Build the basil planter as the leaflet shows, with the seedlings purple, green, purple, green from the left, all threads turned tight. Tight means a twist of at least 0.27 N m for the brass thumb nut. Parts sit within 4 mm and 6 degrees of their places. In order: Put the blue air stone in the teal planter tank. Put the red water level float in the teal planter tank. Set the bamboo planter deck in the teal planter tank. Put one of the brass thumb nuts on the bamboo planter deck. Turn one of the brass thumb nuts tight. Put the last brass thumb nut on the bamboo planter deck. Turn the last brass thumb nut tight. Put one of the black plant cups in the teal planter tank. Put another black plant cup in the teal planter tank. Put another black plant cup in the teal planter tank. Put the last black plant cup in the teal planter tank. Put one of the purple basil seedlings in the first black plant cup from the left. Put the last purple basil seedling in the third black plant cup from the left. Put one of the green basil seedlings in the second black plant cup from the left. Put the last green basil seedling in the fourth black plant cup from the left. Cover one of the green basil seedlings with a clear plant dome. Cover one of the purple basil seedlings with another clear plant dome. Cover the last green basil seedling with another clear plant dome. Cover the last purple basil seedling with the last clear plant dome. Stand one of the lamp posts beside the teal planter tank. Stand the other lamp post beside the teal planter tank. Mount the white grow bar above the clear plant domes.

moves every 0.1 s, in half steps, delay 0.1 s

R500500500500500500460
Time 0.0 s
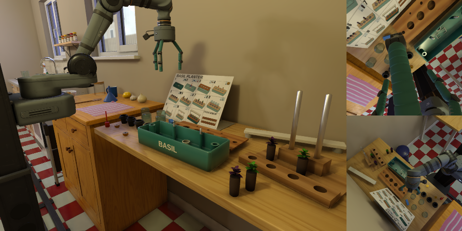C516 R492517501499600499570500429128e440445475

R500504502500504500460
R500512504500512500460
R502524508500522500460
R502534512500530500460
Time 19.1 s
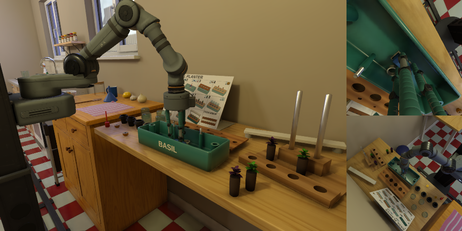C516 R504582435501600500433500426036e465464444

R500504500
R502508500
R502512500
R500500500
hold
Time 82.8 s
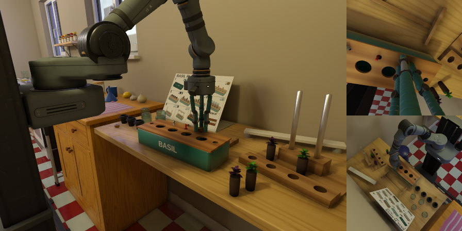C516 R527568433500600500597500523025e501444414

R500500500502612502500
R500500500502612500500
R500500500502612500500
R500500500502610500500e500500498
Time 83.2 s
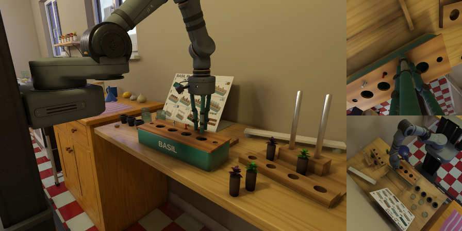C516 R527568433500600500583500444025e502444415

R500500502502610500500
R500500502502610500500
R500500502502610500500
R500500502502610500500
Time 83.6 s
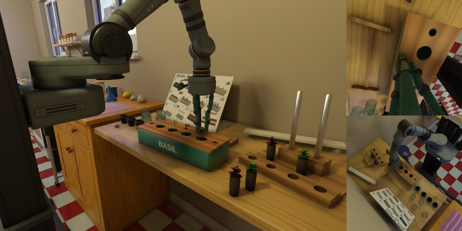C516 R527568432500600499504499400025e503443416

R500500502502610500500
R502500502502610500500
R502500502502612500500e502500500
R502500502502610500500
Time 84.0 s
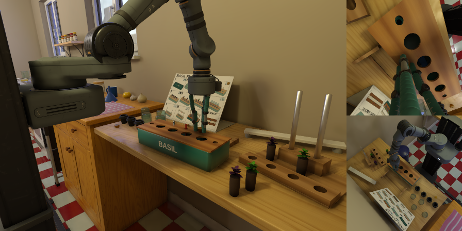C516 R527568432500600499437499422025e503443417

R502500502502610500500
R502500502502610500500
R502500502502610500500
R502500502502610500500
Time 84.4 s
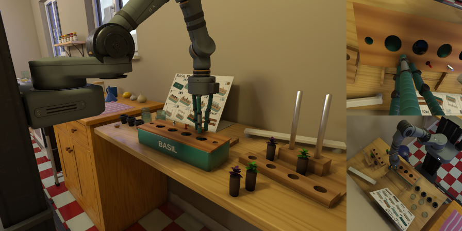C516 R527568433499600499400499493025e504442418

R504500502502606498510e500500500
R504500502502588498508
R504500502502564500500
R500500502500514500500
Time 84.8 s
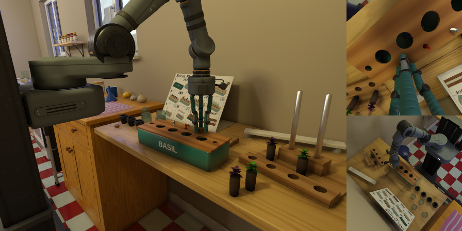C516 R528568433500600500427500568033e504442418

R500500500500464500500
R498500498500426500500
R500500498500406500500
R500500500500398500500
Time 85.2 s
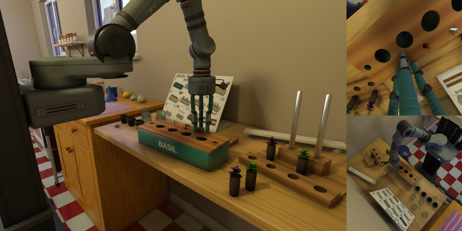C516 R527568433500600500409500541034e504442418

R500500500500396500500
R498500500500396500500
R500500500500398498500
R500500500500396498500
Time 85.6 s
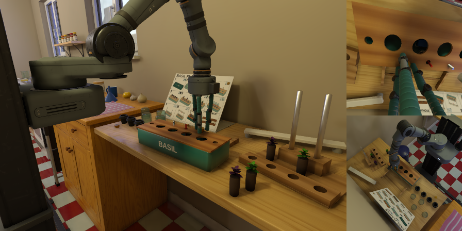C516 R527568433500600500403500475034e503442417

R500500500500396500500
R500500500500398500500
R500500500500396500500
R500500500500396500500
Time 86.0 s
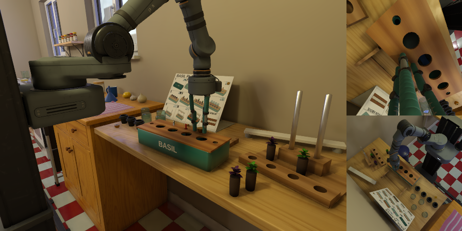C516 R527568433500600500457500410034e503443416

R500500500500396500500
R500500500500398498500
R500500500500398498500e496508492
R500500500498396500500
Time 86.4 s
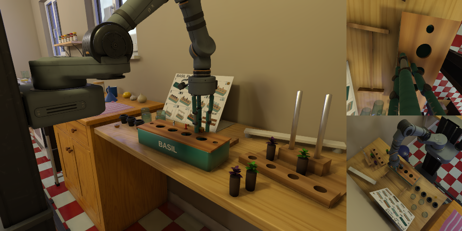C516 R528568433500600500523500403034e503443415

R500500498498396500500
R500500500500396500500
R500500502500396500500
R500500500500396500500
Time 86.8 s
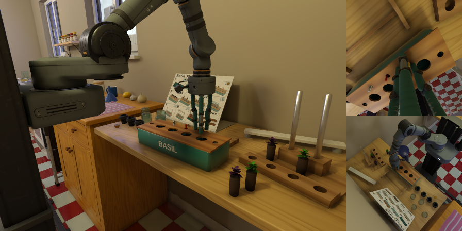C516 R528568433500600500585500447034e502444414

R500500500500398500500
R500500500500396498500
R500500500500396498500
R500500500498396500500
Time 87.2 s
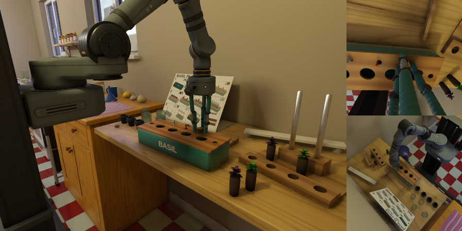C516 R528568433500600500598500521034e502444413

R500500500498396500500
R500500500500396500500
R500500500500396500500
R500500500500396498500
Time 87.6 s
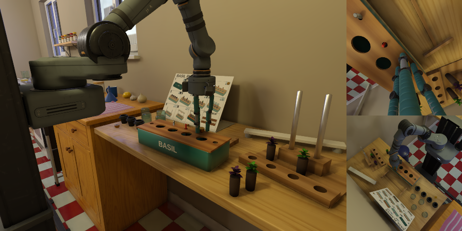C516 R528568433500600500555500584034e501445413

R500500500500400498485
R500500500500416500500
R500500500500436500500
R500500500500464500500
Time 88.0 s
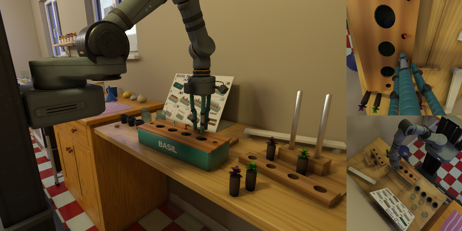C516 R527568433500600500486500599030e501445413

hold
hold
R502500500500502500491
hold
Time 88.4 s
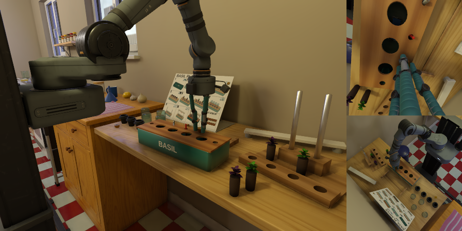C516 R527568433500600500471500596026e501445413

hold
R502500500500524500500
R502500500500554500500e496502494
R502500500500580500500
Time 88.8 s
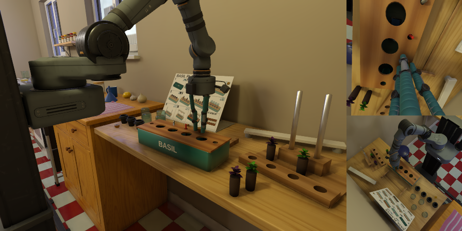C516 R527568433500600500478500597025e501445413

R502500500500600500500
R502500500500610500500
R502500500500612500500
R502500500500612500500
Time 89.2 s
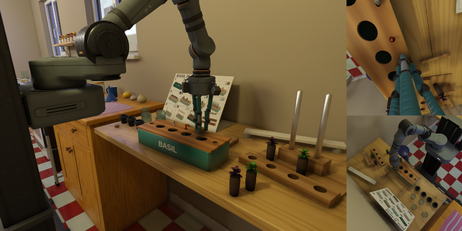C516 R527568433500600500545500589025e501445413

R500500500502610500500
R500500500502610500500
R500500500502610502500
R500500500502610502500
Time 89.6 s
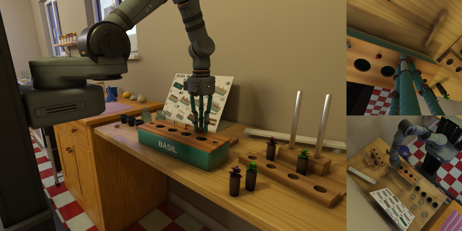C516 R527568433500600499598500518025e502444414

R500500500502612500500e500502498
R500500500502610500500
R500500502502610500500
R500500502502610500500
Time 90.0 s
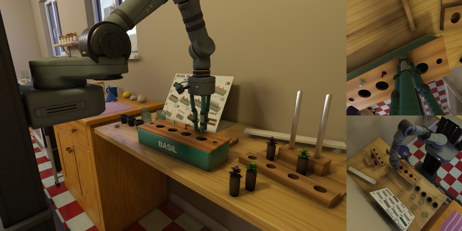C516 R527568433500600499580500440025e502444415

R500500502502610500500
R500500502502610500500
R500500502502610500500
R502500502502612500500
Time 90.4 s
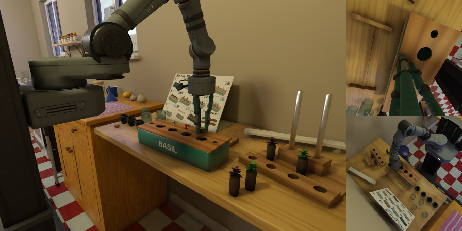C516 R527568432500600499510499401025e503443416

R502500502502612500500
R502500502502610500500e500500496
R502500502502610500500
R502500502502610500500
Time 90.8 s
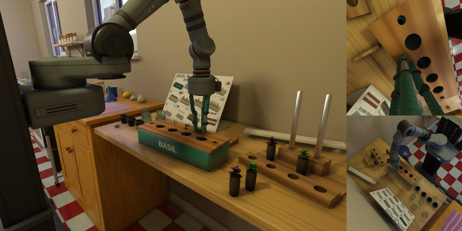C516 R527568432500600499434499425025e503443416

R502500502502612500500
R502500502502610500500
R502500502502610498500
R504500502502610498500
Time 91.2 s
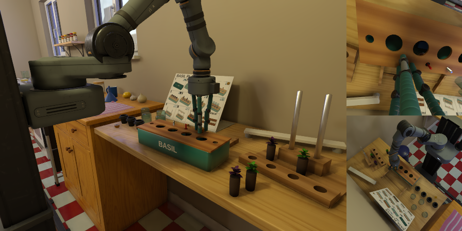C516 R527568433499600499401499488025e504443417

R504500502502606500510
R504500500502590500508
R504500500502564498500
R498502500500512500500
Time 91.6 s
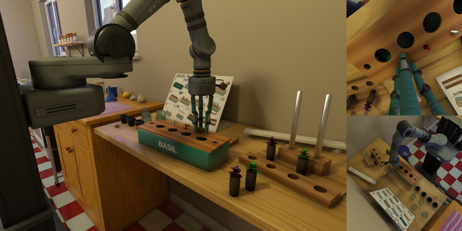C516 R528568433500600500423500564034e504442419

R498500500500462500500
R498500500500424500500
R500500498500404498500
R500500500500394498500e496506490
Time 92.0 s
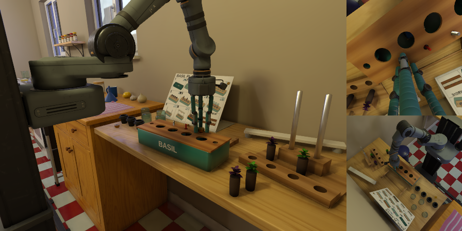C516 R527568433500600500410500545034e504442418

R500500500498392500500
R500500500498392500500
R500500500500392500500
R500500500500392500500
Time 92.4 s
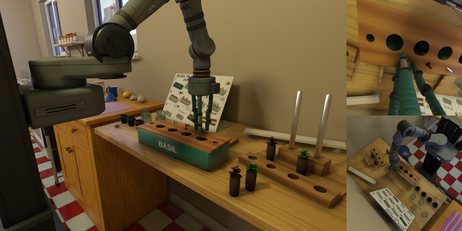C516 R527568433500600499410500457034e503443417

R500500500500394500500
R500500500500394500500
R500500500500392500500
R500500500500392500500
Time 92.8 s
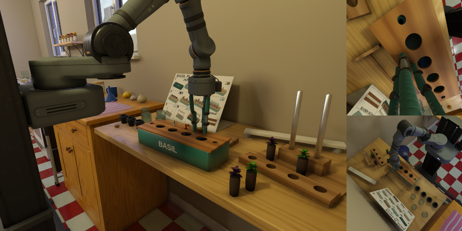C516 R528568433500600500467500406034e503443416

R500500500500392500500
R500500500500392500500
R500500500500394500500
R500500500500394498500
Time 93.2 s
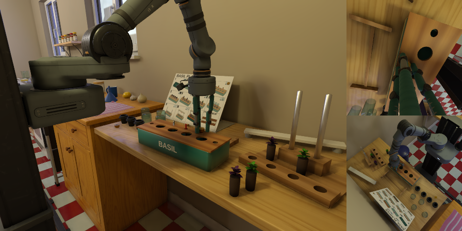C516 R528568433500600500536500407034e503444415

R500500500500392498500e494506490
R500500500498392500500
R498500498498394500500
R500500502500394500500
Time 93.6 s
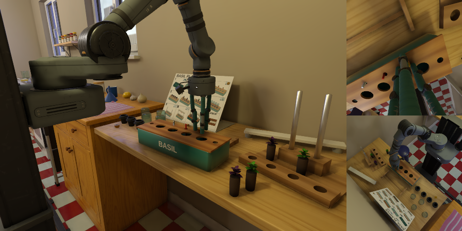C516 R528568433500600500596500471034e502445414

R500500502500392500500
R500500500500392500500
R500500498500398500485
R500500500500414500500
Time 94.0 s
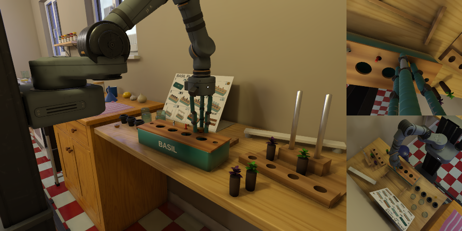C516 R527568433500600500587500548034e502445413

R500500500500436498500
R500500500500464498500
R500500502500486500500
hold
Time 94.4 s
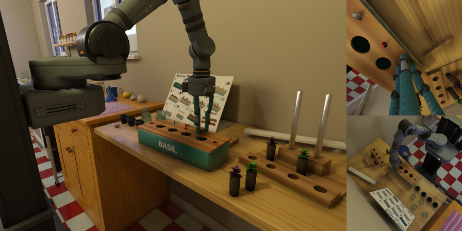C516 R527568432500600500562500578026e501445413

R500500502500500500491
R500500502500502500500
hold
hold
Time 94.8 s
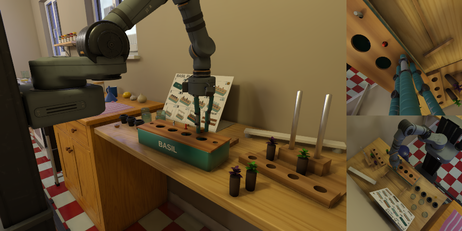C516 R527568432500600500562500579025e502445413

R500500502500524500500
R500500502500552500500
R500500502500580500500
R500500502500598500500
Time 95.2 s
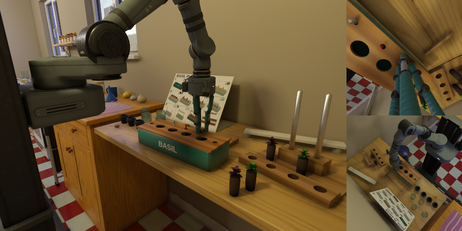C516 R527568432500600500575500566025e502445413

R500500502502606500500
R500500502502606500500e500500500
R500500502502608502500
R502500502502608502500
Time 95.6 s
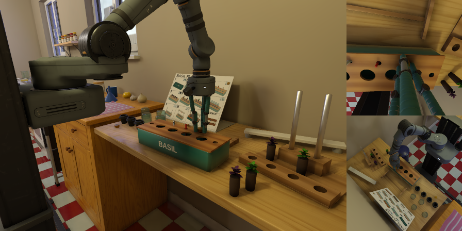C516 R527568432500600499600500498025e502444414

R502500502502608500500
R502500502502606500500
R502500502502606500500e500498498
R502500502502608500500
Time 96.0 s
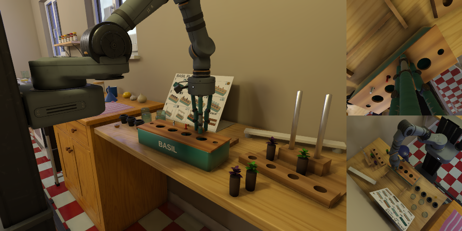C516 R527569432500600499568500426025e502444415

R502500502502608500500
R502500502502606500500
R502500502502606500500
R502500502502604500500
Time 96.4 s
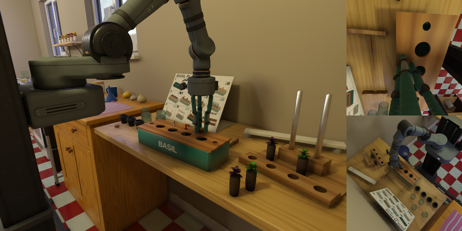C516 R527569433500600499485499401025e503443416

R504498502502588500500e498498494
R504498500502568500500
R502498500502548500500
R502498500502536500500
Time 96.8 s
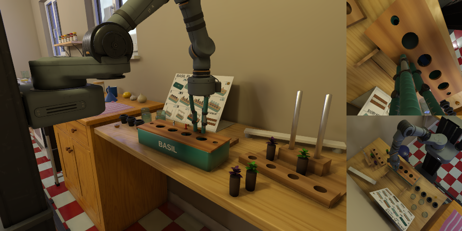C516 R527569433500600500435499424025e503444416

R502498500500532500500
R502498500500532500500
R502498500502530500500
R502498500500530500500
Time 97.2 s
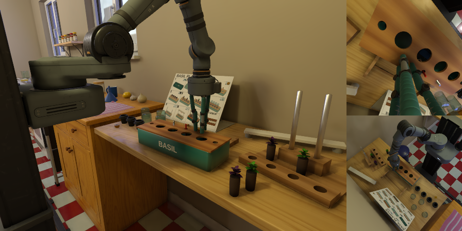C516 R527569433500600500417499444025e503443416

R502498500500532500500
R502498500500532500500
R502498500500530500500
R502498500500530500500
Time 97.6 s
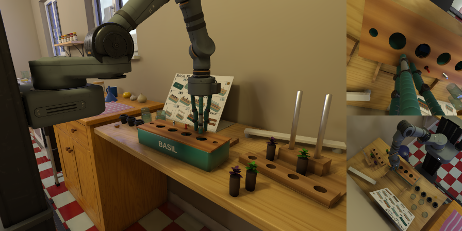C516 R527569433500600500406500467025e503443417

R502498500500532500500
R502498500500532500500
R502498500502530500500
R502498500502530500500
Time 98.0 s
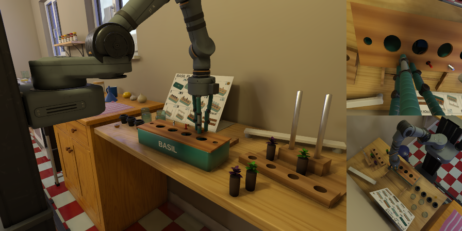C516 R527569433500600500400500490025e504443417

R502498500500532500500
R502498500500532500500
R502498500500532500500
R502498500500532500500
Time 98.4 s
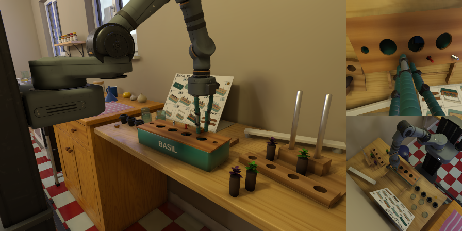C516 R527569433500600500401500511025e504443418

R502498500500532500500
R500500500500490500500
hold
hold
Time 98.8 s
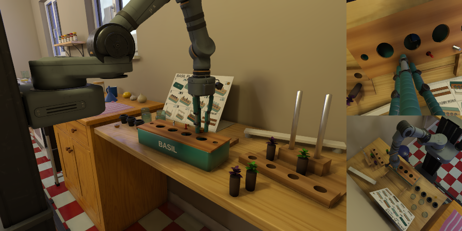C516 R527569433500600500403500523025e504442418

hold
hold
R500500500500510500500
R500500500500520500500
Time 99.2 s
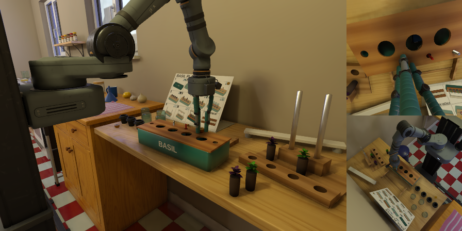C516 R527569433500600500402500519025e504443418

R500500500500526500500
R500500500500526500500
R500500500500518500500
hold
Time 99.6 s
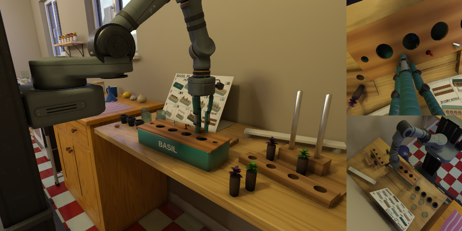C516 R527569433500600500406500535025e504442418

hold
R500500500500502500511
hold
hold
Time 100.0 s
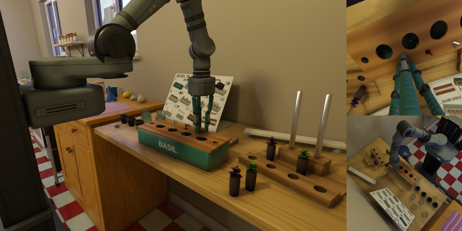C516 R527569433500600500407500535033e504442418

hold
hold
hold
R500478500
R494456504500498500505
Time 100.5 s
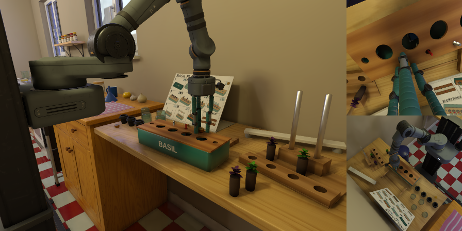C516 R527568433500600500407500536037e504442418

R476446514500494500500
R456450529500488500500
R435472547500480500500
R417498557500474502500
